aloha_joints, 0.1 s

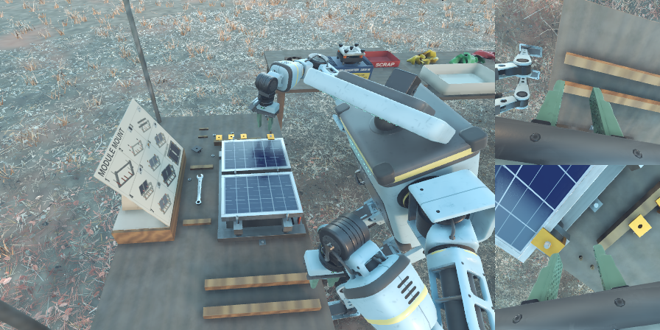R joints 146 78 -111 119 97 -93 -15, 411 -398 950, -1 0 -100, 82 -57 0, 42. L joints 97 72 -46 132 100 -111 -31, 365 331 989, 1 0 -100, 100 1 1, 34. Torso joints 377. Base. Camera 568 590 1643, -6 -73 -69, -100 8 0
[1.696, 1.257, -0.811, 2.303, 1.743, -1.930, -0.533, 0.31, 2.547, 1.366, -1.929, 2.083, 1.700, -1.620, -0.259, 0.38, 0.377, 0.000, 0.000, 0.000]

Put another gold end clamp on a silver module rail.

[1.695, 1.257, -0.811, 2.303, 1.743, -1.930, -0.533, 0.31, 2.531, 1.365, -1.921, 2.065, 1.695, -1.616, -0.109, 0.38, 0.377, 0.000, 0.000, 0.000]
